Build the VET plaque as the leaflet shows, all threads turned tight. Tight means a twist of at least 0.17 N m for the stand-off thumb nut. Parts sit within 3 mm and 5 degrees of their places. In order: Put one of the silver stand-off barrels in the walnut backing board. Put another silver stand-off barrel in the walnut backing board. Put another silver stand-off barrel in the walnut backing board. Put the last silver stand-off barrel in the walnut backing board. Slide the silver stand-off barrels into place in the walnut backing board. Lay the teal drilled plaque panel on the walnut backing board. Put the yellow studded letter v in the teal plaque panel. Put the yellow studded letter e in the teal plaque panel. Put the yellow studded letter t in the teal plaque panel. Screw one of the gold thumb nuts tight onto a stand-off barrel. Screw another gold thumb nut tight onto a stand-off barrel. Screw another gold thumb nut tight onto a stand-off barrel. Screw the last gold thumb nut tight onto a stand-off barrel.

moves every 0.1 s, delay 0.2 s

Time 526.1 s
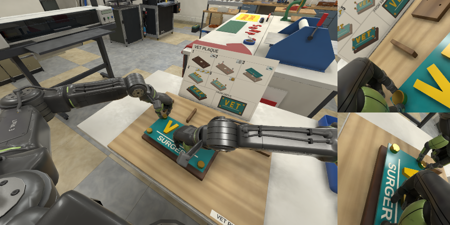C544 R515614320500600500440500580020t515523624i515571625m506544575r490540566l479539560e603551280 L498612366500600500420500440008t515470624i515438625m507456569r490460560l479460555e409562323

hold
Ri499502501 Lm500500497r500499498l500499498
hold
hold
Lm500499499r499499499
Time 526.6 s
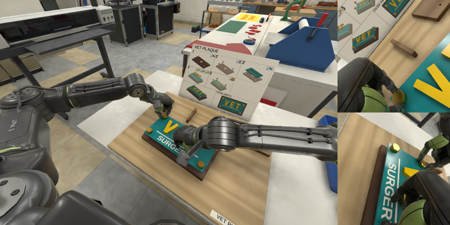C544 R515614320501600499440501580020t515523624i515571625m506544575r490540566l479539560e603551280 L498612366500600500420500440008t515469624i515438625m507456565r490459558l479459553e409562323

hold
hold
L501499499500513500500
Rt502502500 L501499499500525500500
L502499499500530500500
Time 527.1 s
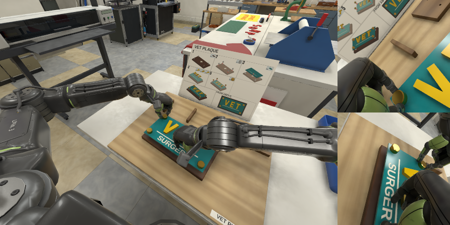C544 R515614320500600500440500580020t515522625i515570625m506544574r490540566l479539560e603551280 L498612366500600500419500442008t515469624i515438625m507455563r490458556l478459551e409562323

L502499498499529500500
Ri500503500 L502499498499519500500
L502499497
Ri500504501
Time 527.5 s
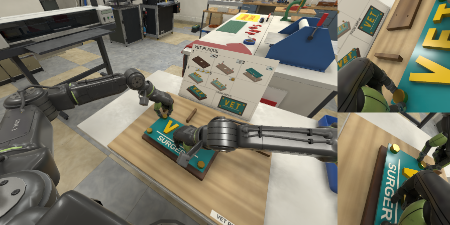C544 R515614320500600500439500580020t515522624i515570625m506544574r490540566l479539560e603551279 L498612367500600500403500478007t517468624i515437625m507455563r490458556l478459551e410563324

hold
L502499496500502500500
L502499495500508500500
Rt502503501 L502499494499513500500
L502499494499510500500
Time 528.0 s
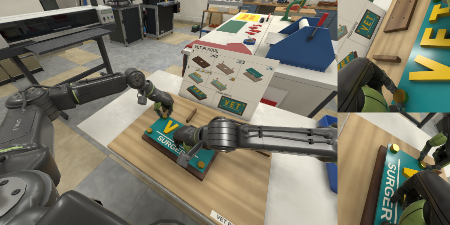C544 R515614320500600500440500580020t515522624i515570625m506544575r490540566l479539560e603551279 L498612366500600501402500481007t516468624i515438625m507455563r490458556l478459551e411563324

Ri499505501
Rt501503500
R502514497i499505500 Lt505463481i508539478r500499500
L500499499500500500500
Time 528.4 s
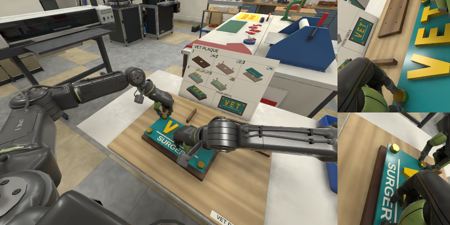C544 R515614319500600500440501580020t515522625i515570626m506544575r490540566l479539560e603551279 L498612366501600501400501492006t515467623i515438625m507455563r490458556l478459551e412564325

Rt502503500
hold
Rt502502500 L501499498
L500499500500500500500
Ri499503501
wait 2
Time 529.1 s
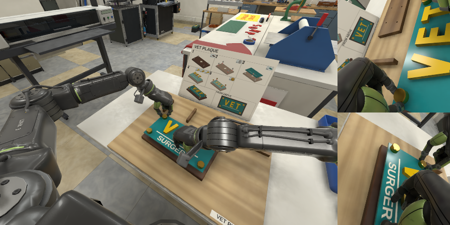C544 R515614320501600500440500580019t515523624i515572625m506544575r490540566l479539560e603551279 L498612367501600501400501491006t515467623i515438625m507455563r490457556l478459551e412564325

Rt502502501i499503501 Lt504465483i508538479
Lt501482494i503520493
Rt502501501 Lt500501500i500499500
Rt502501500i500502500 Lt500502500i500498500
Lt500504500i500496500
Lt500508500i500494500m500501503r500501502l500501502
Rt502501500 Li500493500m500501506r500503504l501503503
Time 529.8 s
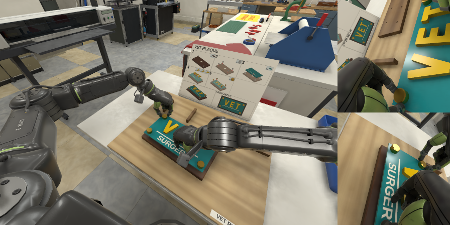C544 R515614320500600500440500580019t515524625i515571626m506544574r490540566l479539560e603551280 L498612367501600501400501491010t515470624i515435625m507455563r490457556l478459551e412564326

R502513498 Li500495500r500502506l501502505
Lt500502501i500499500m499500506r500501503l500500504
R502514498 Li500501500m499500505r500500502l500500503
Lm500500505r500500502
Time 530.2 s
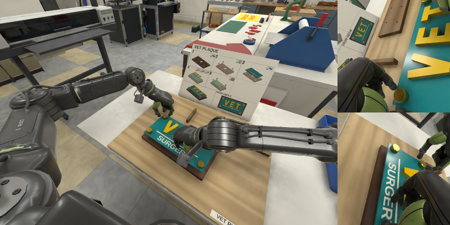C544 R515614320500600500440500580019t515523624i515571625m506544574r490540566l479539560e603551280 L498612367501600501400501491020t515477624i515428625m507456569r490460561l479461556e412564326

Rt502501501 Li500501500m500500502l500500502
Lm500500502r500500502
Lr500500502l501500502
Lr500500502
Lr500500502
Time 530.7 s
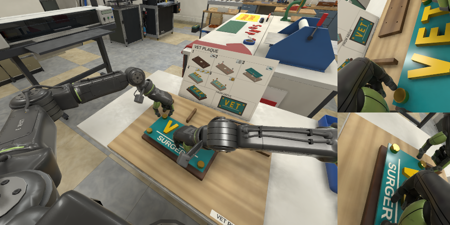C544 R515614320500600500440500580019t515523624i515571625m506544575r490540566l479539560e603551280 L498612367501600501400501491020t515477625i515429626m506456574r490460564l478461559e412564326

hold
Ri500501501
R502508498 L501495498499501501500
R501497496 L502488494
R505484494500502500500t502500500 L501480495499501500500
R512469492501504501500t500499500 L497473497
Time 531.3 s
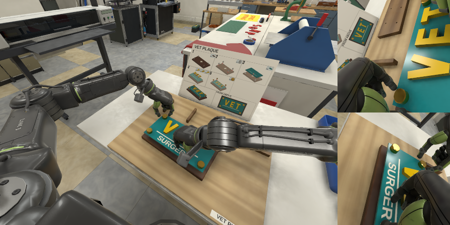C544 R516614320501600500440501580019t516524625i515572626m506544574r490540566l479539560e603551279 L498611367500600500400500492020t515477625i515429626m506456574r490460566l479461560e412564326

R525468491501508501500t499499499i500499499 L489471500500497500500
R538477493501513500500i500498499e524484476 L480473503500492501500
R545486496500516500500e526488472 L474477506500489501500
R546488498500516500500t499500500 L471480507499488501500
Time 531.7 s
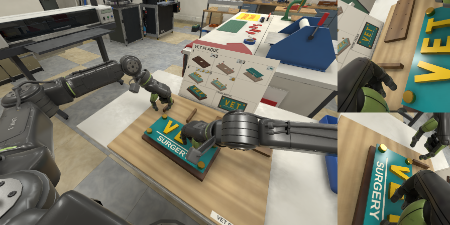C544 R524603316500600500448500585020t516523624i515572626m506544575r490540566l479539560e608545274 L495600366500600500401500489020t515477625i515429626m506456574r490460566l479461560e410560324

R546488497500516500500 L472483507499488500500
R547488497500517500500 L475484507500489500500
R546488497500517500500 L480487505500491501500
R545488497500516500500e515492470 L485490503500493501500
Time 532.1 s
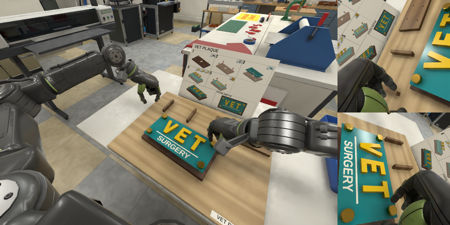C544 R544597316500600501470499596019t515523624i515571625m506544575r490540566l479539560e620541261 L482592369500600499404500472020t515477625i515429626m506456574r490460566l479461560e403557319

R538490497500514500500e512495475 L491494501
R529492498499510500500e508498482 L497497500500499500500
R518495498499506500500
hold
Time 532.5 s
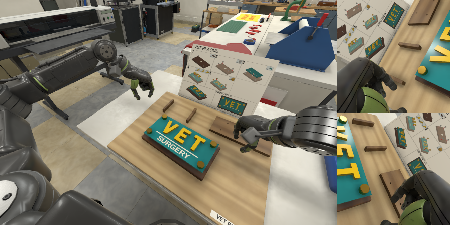C544 R561593315499600500493500600019t515523624i515571625m506544575r490540566l479539560e627540248 L477589371499600499407499464020t515477625i515429626m506456574r490460566l479461560e400555316

R501499499
L500499498
hold
hold
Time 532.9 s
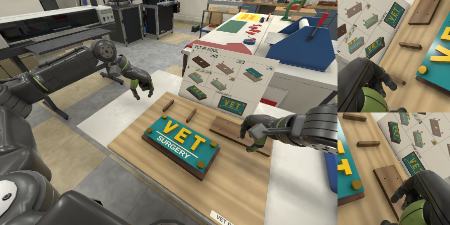C544 R564592315499600500496500600019t515523624i515571625m506544575r490540566l479539560e628539244 L476589371499600499407499464020t515477625i515429626m506456574r490460566l479461560e400555316

hold
hold
hold
hold
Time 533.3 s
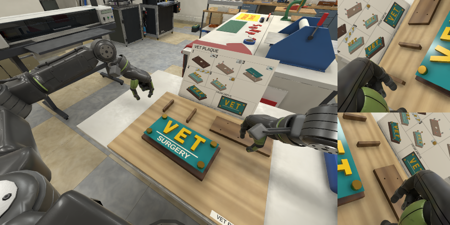C544 R564593315500600500496500600019t515523624i515571625m506544575r490540566l479539560e628539245 L476589371499600499407499464020t515477625i515429626m506456574r490460566l479461560e399555316

hold
hold
hold
hold
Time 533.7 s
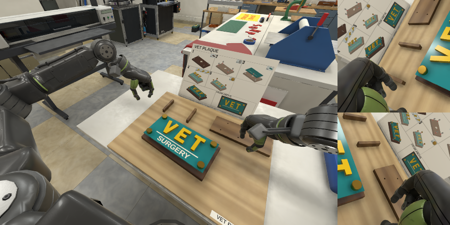C544 R564593315500600500496500600019t515523624i515571625m506544575r490540566l479539560e628539245 L476589371499600499407499464020t515477625i515429626m506456574r490460566l479461560e399555316

done
